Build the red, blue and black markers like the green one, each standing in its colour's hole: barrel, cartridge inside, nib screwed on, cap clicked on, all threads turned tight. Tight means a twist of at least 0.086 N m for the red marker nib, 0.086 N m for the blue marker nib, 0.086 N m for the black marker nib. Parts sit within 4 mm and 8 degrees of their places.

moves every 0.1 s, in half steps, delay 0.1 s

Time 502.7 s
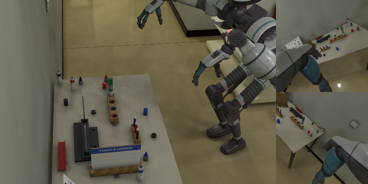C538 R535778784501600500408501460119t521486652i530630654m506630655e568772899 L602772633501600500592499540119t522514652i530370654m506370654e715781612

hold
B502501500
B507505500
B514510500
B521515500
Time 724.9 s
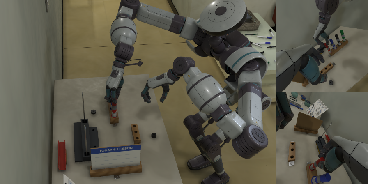C538 R483803625499600500449500414012t521542653i534574654m509576654e499740763 L535789608500600500600500499044t521474653i534410654m509410654e631778527

hold
Rt503527490i498488496m499486494
Rt503523492i498490497m499488495
Rt502518494i498492497m499491496
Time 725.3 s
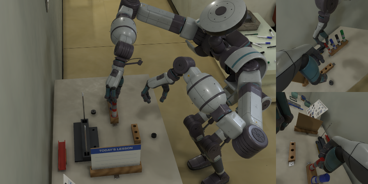C538 R483802625500600500449500414012t521541653i534574654m509576654e499740763 L535789608500600500600500499044t521474653i534410654m509410654e631778527

R500504500t501506498i499497499m500497499
R500508500t500499500i500500499m501500500
R500508500i500501500m501501500
R500506500
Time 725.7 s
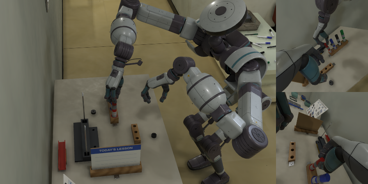C538 R483803625500600500449500414016t521539653i534574654m509576655e499740763 L535789608500600500600500499044t521474653i534410654m509410654e631778527

Rt500500499i500501501m500501500
Rt500498500i500503500m500503500
Rt500493500i500508500m500508500
Rt501489500i500513500m500512500
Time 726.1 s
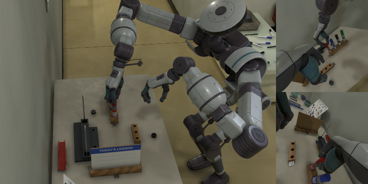C538 R483803625500600500449500414020t521538653i534577654m509579654e499741763 L535789608500600500600500499044t521474653i534410654m509410654e631778527

R500498500t501493500i500509500m500508500
R500492500t500497500i500503500m500502500
R500478500
R501464503t500498500i500502500m500501500
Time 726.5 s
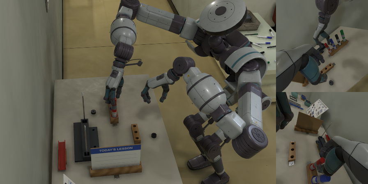C538 R483802625500600500449500414037t521529653i534587654m509587654e499740763 L535789608500600500600500499044t521474653i534410654m509410654e631778527

R507450518t500496500i500504500m500503500e512472518
R514440537
R522436555m500502500
R525442568
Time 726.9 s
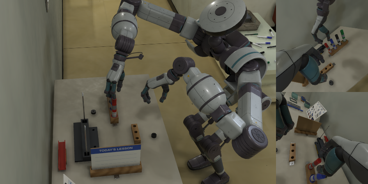C538 R485791630499600500449500414043t521526653i534590654m509590654e502735771 L535789608500600500600500499044t521474653i534410654m509410654e631778527

R528446571
R525452568
R521470553e522490549
R513488534
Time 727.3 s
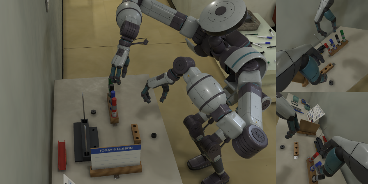C538 R491779646499600500449499414044t521526653i534590654m509590654e508733784 L535789608500600500600500499044t521474653i534410654m509410654e631778527

R506498516
R500500504
hold
hold
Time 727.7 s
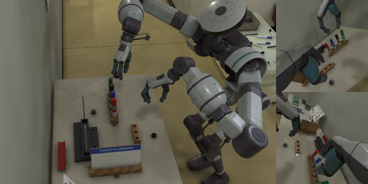C538 R492779648500600500449500414044t521526653i534590654m509590654e508732786 L535789608500600500600500499044t521474653i534410654m509410654e631778527

hold
hold
hold
hold
